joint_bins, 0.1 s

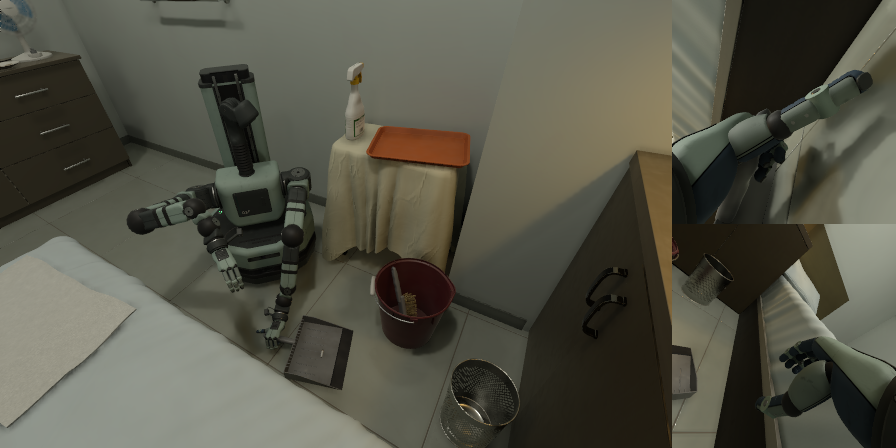R joints 111 33 98 105 70 25 -39, 571 -62 418, 34 11 -93, 89 28 36, 55, tips 13 5 104, 18 73 105, 3 73 105, -11 73 102. L joints 83 -14 9 69 -10 57 -31, 596 -23 16, 58 -13 -81, -70 43 -57, 17, tips 100 3 42, 16 -25 71, 5 -27 61, -7 -20 62. Torso joints 9. Camera 1292 123 1191, -75 15 -64, 23 97 -5

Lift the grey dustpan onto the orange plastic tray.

128 128 128 128 128 128 128 175 128 128 128 128 128 128 128 128 128 128 128 128 132 127 131 133 137 131 124 56 128 128 128 128 128 127 128 128 128 128 128 128 128
